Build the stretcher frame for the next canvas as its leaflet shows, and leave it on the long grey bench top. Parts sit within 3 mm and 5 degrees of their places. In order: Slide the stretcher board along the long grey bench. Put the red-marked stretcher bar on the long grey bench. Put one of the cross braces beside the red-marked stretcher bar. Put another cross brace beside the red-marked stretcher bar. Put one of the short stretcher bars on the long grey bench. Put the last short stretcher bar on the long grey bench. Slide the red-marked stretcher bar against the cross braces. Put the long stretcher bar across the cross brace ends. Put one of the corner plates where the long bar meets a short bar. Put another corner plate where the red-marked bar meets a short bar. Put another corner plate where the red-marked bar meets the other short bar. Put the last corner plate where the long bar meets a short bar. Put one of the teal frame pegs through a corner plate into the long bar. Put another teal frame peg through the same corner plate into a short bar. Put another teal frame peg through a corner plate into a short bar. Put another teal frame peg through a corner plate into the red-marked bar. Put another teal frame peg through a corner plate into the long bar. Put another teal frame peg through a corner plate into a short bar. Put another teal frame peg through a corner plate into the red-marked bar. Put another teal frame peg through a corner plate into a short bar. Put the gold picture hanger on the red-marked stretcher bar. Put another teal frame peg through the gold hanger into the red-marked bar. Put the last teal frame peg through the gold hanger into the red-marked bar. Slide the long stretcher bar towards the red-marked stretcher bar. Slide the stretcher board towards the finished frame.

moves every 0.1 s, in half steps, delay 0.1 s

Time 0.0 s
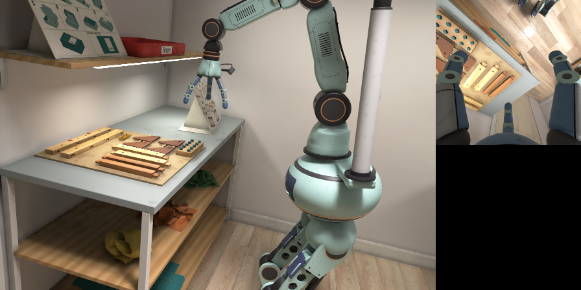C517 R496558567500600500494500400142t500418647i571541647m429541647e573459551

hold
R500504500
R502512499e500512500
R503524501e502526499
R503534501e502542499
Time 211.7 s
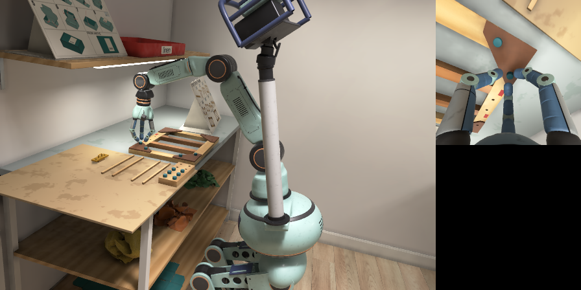C517 R429616614500600500404500529024t500480647i517510646m483510647e507529586

R561490426
R564494419
R565496417
R563498418
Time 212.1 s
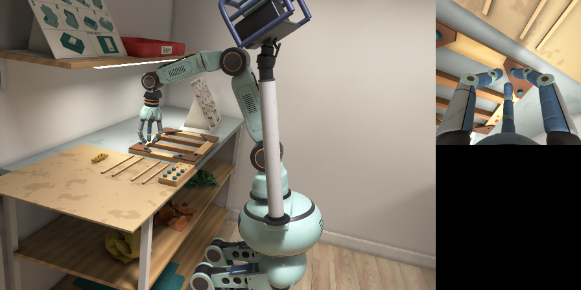C517 R441613599499600500404499529024t500480647i517510646m483510647e520520579

R563498418
R565498417
R566498418
R564500419
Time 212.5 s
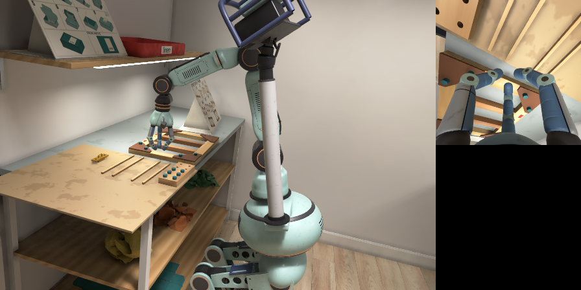C517 R453613583499600500404499529024t500480647i517510646m483510647e534515575

R563500418
R563498418
R560500421
R558504425
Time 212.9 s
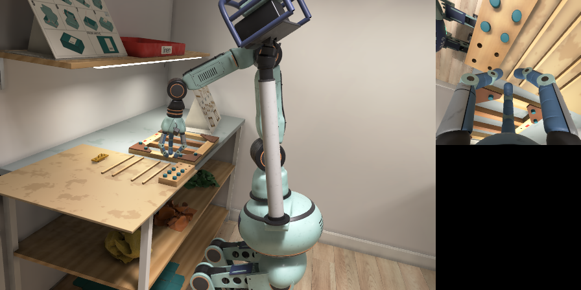C517 R469613563499600501404499529024t500480647i517510646m483510647e546512575

R548510437
R536518452
R522526468
R509530486
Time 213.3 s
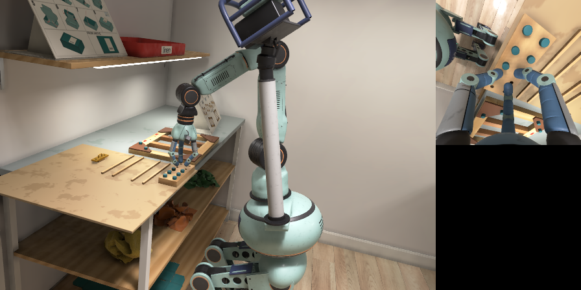C517 R480615549499600500404499529024t500480647i517510646m483510647e550512578

R503526496
R500518500
R500510500
hold
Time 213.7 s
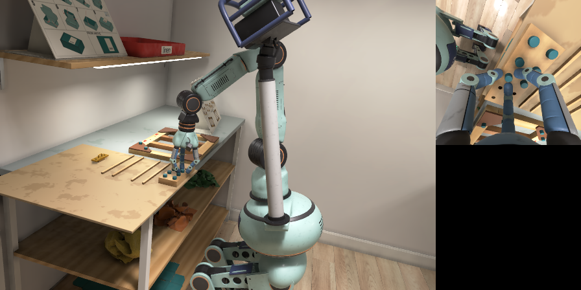C517 R481620547500600500404500529023t500480647i517510646m483509646e548512578

hold
Rt500506500i496498501m504498501
hold
R500506500t500506500i495498500m505498500
Rt500506500i494497499m506497499
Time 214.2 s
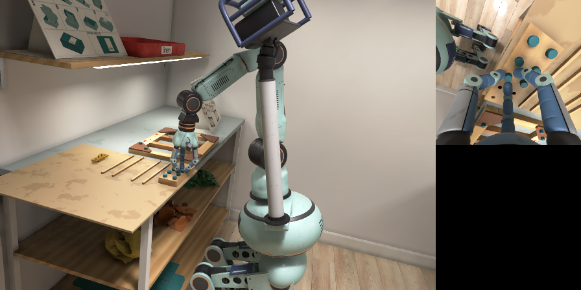C517 R481620547499600500404499529019t500485647i516509648m484509648e548512578

Rt500506500i494497499m507497499
Rt500500499i495497499
Rt500503499i497498499m502498499
Rt500504498i495497497m504498497
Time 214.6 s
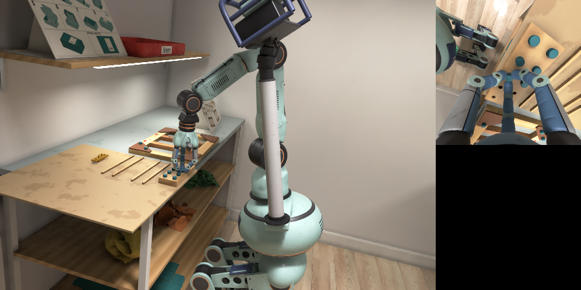C517 R481620547499600500404500529012t500487647i512507647m487507647e548512578

R500502500i496498498
R500490500
R499474498i496497498
R500462500
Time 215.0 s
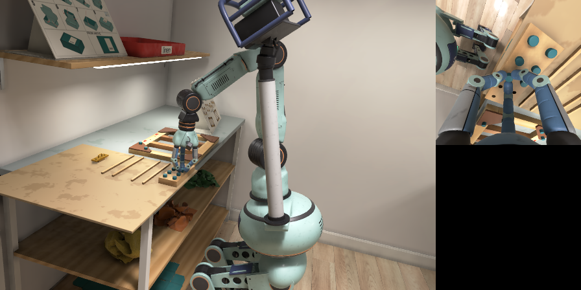C517 R481619547500600500404500529011t500488647i512507647m487507646e548512578

R499464512
R500474527
R501484549
R503490575
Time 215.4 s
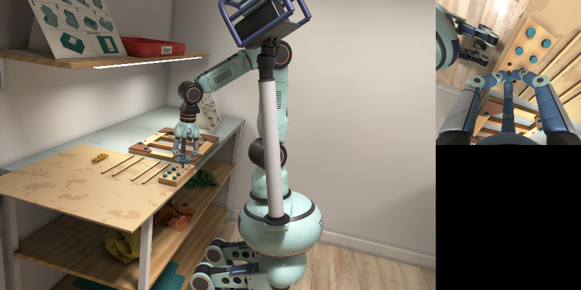C517 R481612551500600500404500529011t500488647i512507647m487507646e553512579

R503494593
R503496602
R505496605
R508496606
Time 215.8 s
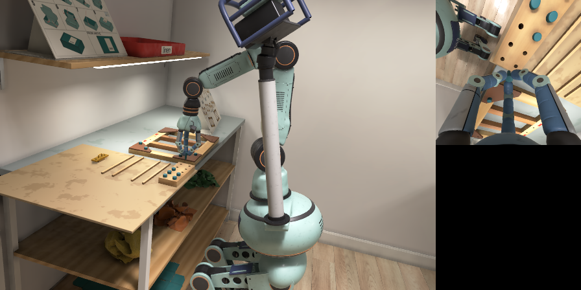C517 R482611571500600499404500529011t500488647i512507647m487507646e560511576

R511496607
R512496606
R515498607
R520502607
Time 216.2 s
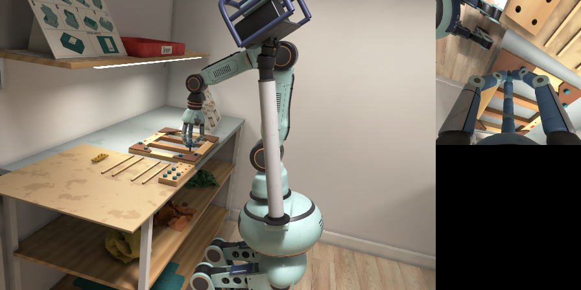C517 R485609594500600499404500529011t500488647i512507647m487507646e559511568

R524504607
R526506606
R528506602
R531506603
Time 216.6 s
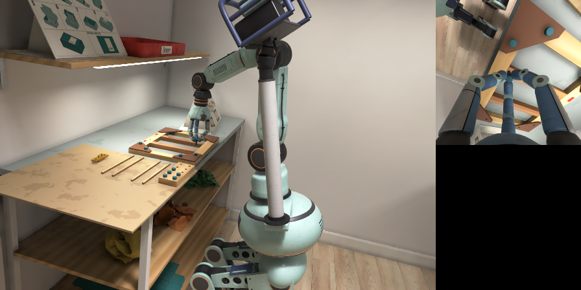C517 R490610617500600499404500529011t500488647i512507647m487507646e551511566

R533506602
R533502602
R534500600i495497497m503498499
R537500600
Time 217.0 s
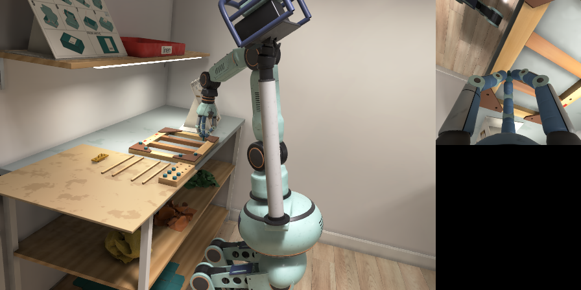C517 R497610639500600499404500529011t500488647i512507647m487507646e541513572

R536502594
R532504587
R525506570
R518510547
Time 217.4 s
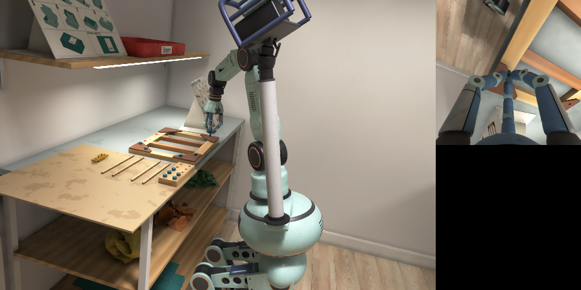C517 R505611658500600499404500529011t500488647i512507647m486507647e535515583

R510512528
R504512512
R499508503
R499506498
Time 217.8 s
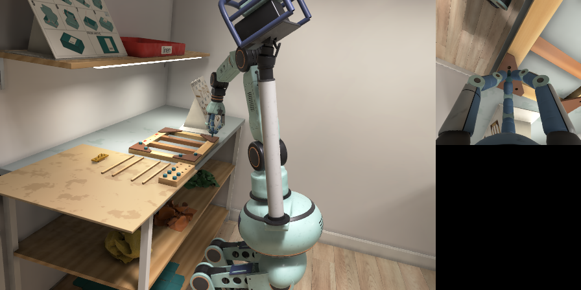C517 R507613664500600500404500529011t500488647i512507647m486507647e533517589

hold
hold
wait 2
R500510500
R500518500
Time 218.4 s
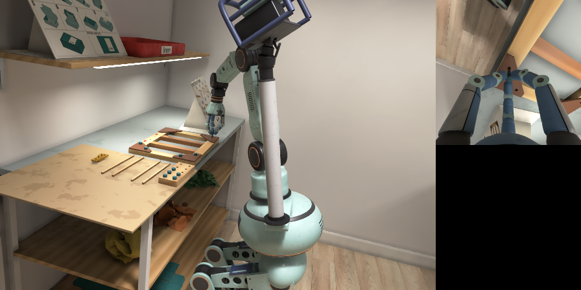C517 R506614663500600500404500529011t500488647i512507647m486507647e533517589

R499520498
R499516498
R500512500t500504498i497497498
hold
